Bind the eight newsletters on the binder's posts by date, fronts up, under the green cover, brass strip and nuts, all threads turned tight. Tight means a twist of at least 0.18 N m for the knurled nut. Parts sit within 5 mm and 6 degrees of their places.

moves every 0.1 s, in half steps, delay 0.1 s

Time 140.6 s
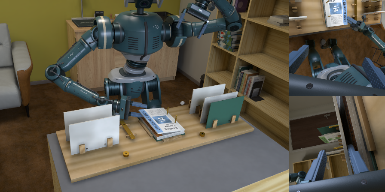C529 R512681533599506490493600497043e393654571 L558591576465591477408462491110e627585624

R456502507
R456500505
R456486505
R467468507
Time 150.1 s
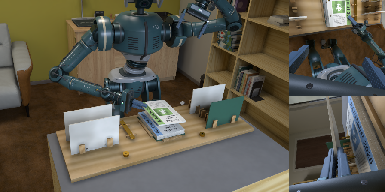C529 R513676531592508462489599495006e395661583 L558591576465591477408462491110e627585624

R502530500496502509500
R502522502496502511500
R502512500497500507500
hold
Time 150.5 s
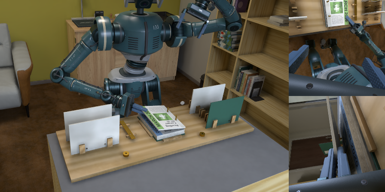C529 R513682531591513461483598492006e395662583 L558591576465591477408462491110e627585624

R500500500
hold
R500498502500500500513
hold
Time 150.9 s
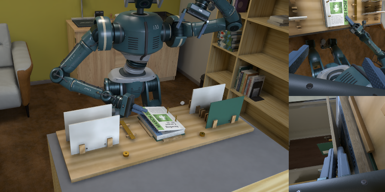C529 R513682531591513462482598492006e395662582 L558591576465591477408462491110e627585624

hold
hold
R500500500500500498513
R498498498505500487500
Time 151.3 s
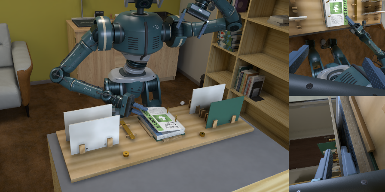C529 R513682531591513462483598492027e395662583 L558591576465591477408462491110e627585624

R492494500512500477500
R479494506509500482500e501512545
R468498513
R462504516
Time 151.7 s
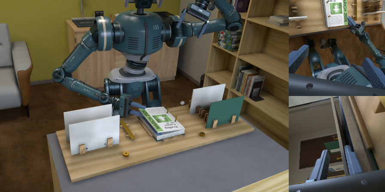C529 R509681533592504462494600497032e395664591 L558591576465591477408462491110e627585624

R462506516
R458500516
R458486516
R474462513498500500500
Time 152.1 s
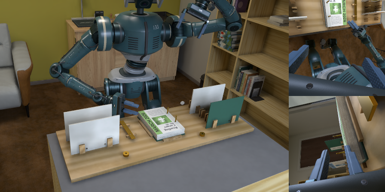C529 R500680536593504462494600497032e389659598 L558591576465591477408462491110e627585624

R497438505496496501504
R516422491489490504500
R527418480481482508500
R524430477478478511500
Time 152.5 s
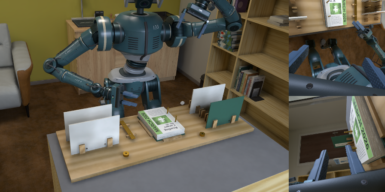C529 R502664535595505469491599488036e384650585 L558591576465591477408462491110e627585624

R518442476474478513500
R511452475474476513500
R504458471474476513500
R500462467474478511500e505450452
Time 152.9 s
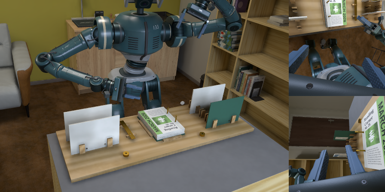C529 R505653528598510484485593467036e383634567 L558591576465591477408462491110e627585624

R495462466474478511500e507462464
R491466463474476513500e508468468
R487472458475476515500e512478469
R483478455475478515500
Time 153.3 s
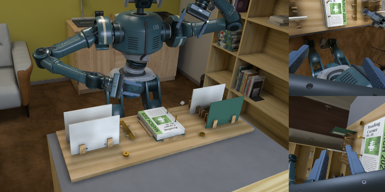C529 R503646520598518499484583447036e385627559 L558591576465591477408462491110e627585624

R481480455474478513500
R478486453476478513500
R476490452476478513500
R474494452474478513500
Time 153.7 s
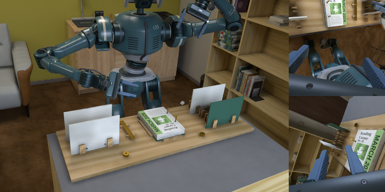C529 R498643509595530511486570430036e389626553 L558591576465591477408462491110e627585624

R473498455474478513500
R471502457475478515500
R471504457476478515500
R467506460476478515500
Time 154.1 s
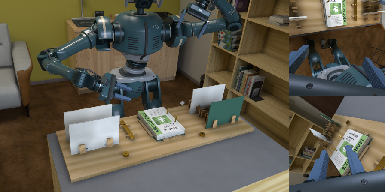C529 R491643499588543520493554416036e396626546 L558591576465591477408462491110e627585624

R466508462474478513500
R464510462474476513500
R462514465476476515500
R461516467476478515500
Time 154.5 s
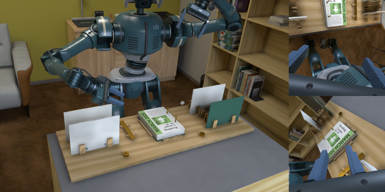C529 R483645491578556526504537407036e402624541 L558591576465591477408462491110e627585624

R461516469475478515500
R459516469475478515500
R457518470476476515500
R456520472476476515500
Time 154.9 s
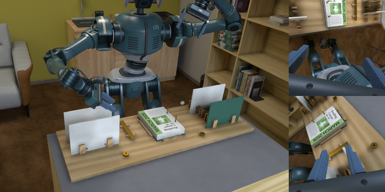C529 R474648484566569528518521404036e407621537 L558591576465591477408462491110e627585624

R456520474476478513500
R454524473476478513500
R447528470476476513500
R438534465478478513500
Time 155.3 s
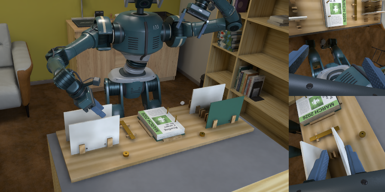C529 R463654478554580525534507406036e409618535 L558591576465591477408462491110e627585624

R429540463482482510500
R436538468487488507500
R450534475
R464528481
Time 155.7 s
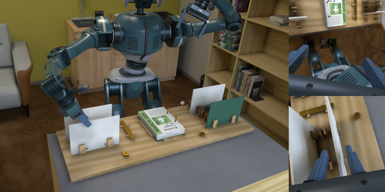C529 R449662471547585522543500410036e412618533 L558591576465591477408462491110e627585624

R473520487500500500500
R486510493
hold
hold
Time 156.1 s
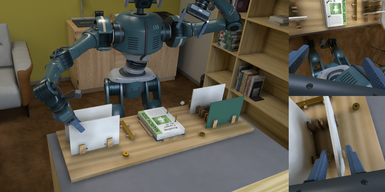C529 R445664469547585523543500410036e415618532 L558591576465591477408462491110e627585624

R500500500
R500500500500500500464
hold
R500500500
hold
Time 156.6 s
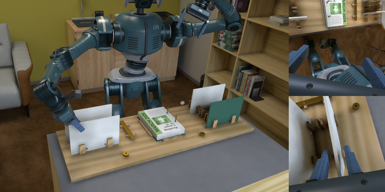C529 R445664469547585523543500410025e415618532 L558591576465591477408462491110e627585624

hold
hold
hold
hold
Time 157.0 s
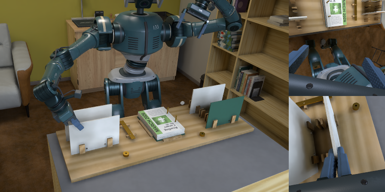C529 R445664469547585523543500410006e415618532 L558591576465591477408462491110e627585624

R502498502
R514484507
R530466516
R548446525503500493500
R564436532507500486500
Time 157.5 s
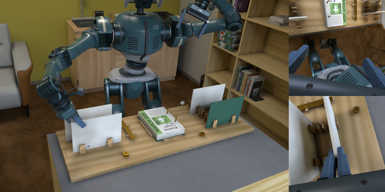C529 R449661471547585522543500410006e412618533 L558591576465591477408462491110e627585624

R571436539513502481500
R572442543516506476500
R564452542522512475500
R551464541526516478500
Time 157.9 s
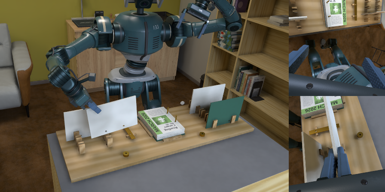C529 R466646480560575528540502408006e408618535 L558591576465591477408462491110e627585624

R544472536527518480500
R538478535527520482500
R534482538527520484500
R532482538528518486500
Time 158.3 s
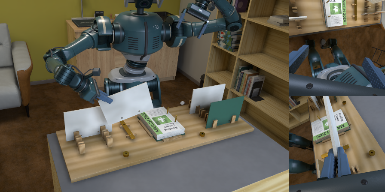C529 R475641489574559532527517405006e403622539 L558591576465591477408462491110e627585624

R533484540528518486500
R533488544530518486500
R534492546530518488500
R532496547529518490500
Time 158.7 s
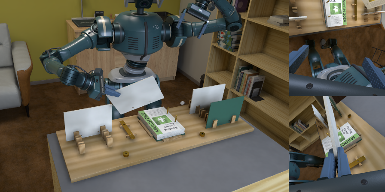C529 R483638498584544531516535408006e397625545 L558591576465591477408462491110e627585624

R533500551531518490500
R531502553531518490500
R529506551529518492500
R530510549531518494500
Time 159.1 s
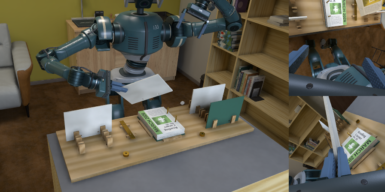C529 R490638509591531527506554416006e390626552 L558591576465591477408462491110e627585624

R530514547531518494500
R529518545532518496500
R529522541530518496500
R528524537530518496500
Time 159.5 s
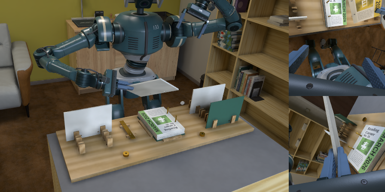C529 R497642519596522519497573431006e386626557 L558591576465591477408462491110e627585624

R527528531532518496500
R526530527529518494500
R525532525529518494500
R525534524532518496500
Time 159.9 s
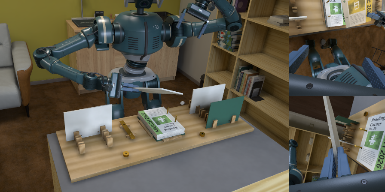C529 R503648526598516509491586451006e385629560 L558591576465591477408462491110e627585624

R524534518532518496500
R521536514529518494500
R521540514529518494500
R523546512530518496500
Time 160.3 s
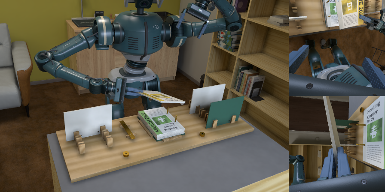C529 R508657530599511498488596474006e386636562 L558591576465591477408462491110e627585624

R522552508526514497500
R520556506520510496500
R515548505512508498500
R511538504506504499500
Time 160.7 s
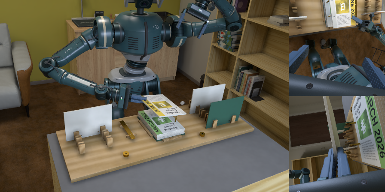C529 R513668532599510490489599493006e390646565 L558591576465591477408462491110e627585624

R506520501
hold
hold
hold
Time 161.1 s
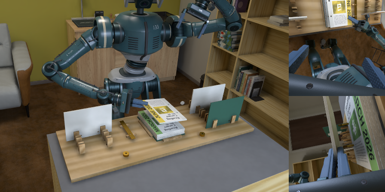C529 R514672533599511489489599495006e391647565 L558591576465591477408462491110e627585624

R500502500500502498500
R500504500
R500506498500502498500
R500506498
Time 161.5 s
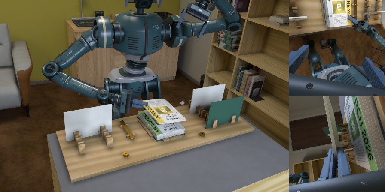C529 R514673532599510488489599495006e392649566 L558591576465591477408462491110e627585624

R500510500
R500514500
R500522498
R500526498498502500500
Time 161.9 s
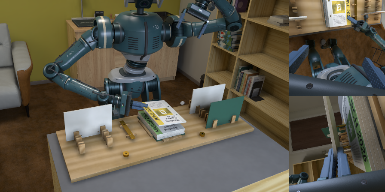C529 R514677532599510488490599495006e393651567 L558591576465591477408462491110e627585624

R502528500497502505500
R502526502497500507500
R500514500497500505500
hold
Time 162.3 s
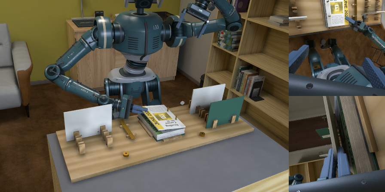C529 R514682532598513487486599493006e394652567 L558591576465591477408462491110e627585624

hold
hold
R500500500500500500513
hold
hold
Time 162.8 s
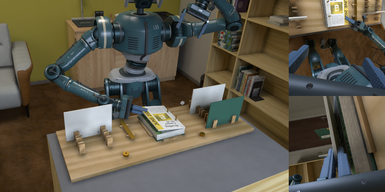C529 R514682532598514487485599493015e393652567 L558591576465591477408462491110e627585624

hold
R500498500503500495500
R498494500507498486500
R488494500507500484500
